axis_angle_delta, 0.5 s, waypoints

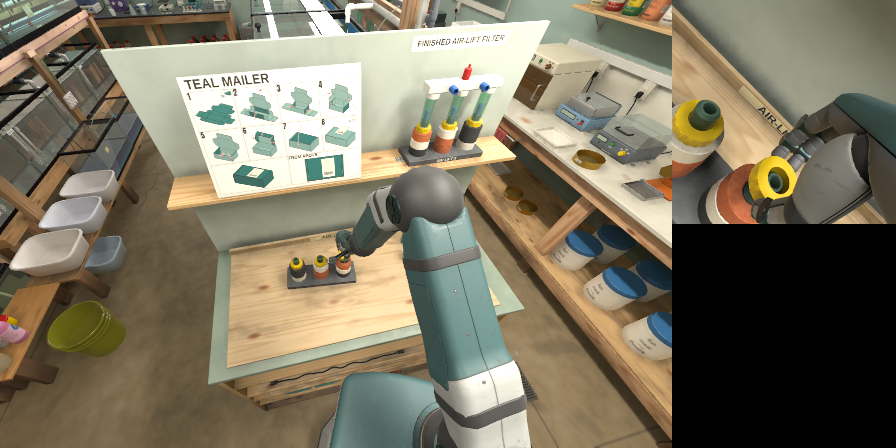R 533 289 1030, 0 0 -100, 87 50 0, 37, tips 15 21 124, 22 73 125, 4 73 125. Base. Head 14 49. Camera 16 191 1808, 63 15 -76, 23 -97 0

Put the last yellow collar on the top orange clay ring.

position: 0.0 0.0 -2.1; rotation: 0.49 0.13 -0.86 2.9; gripper: 2.2; thumb: 0.1 1.6 -0.3; index: -0.1 -1.1 -0.2; middle: 0.0 -0.6 -0.1
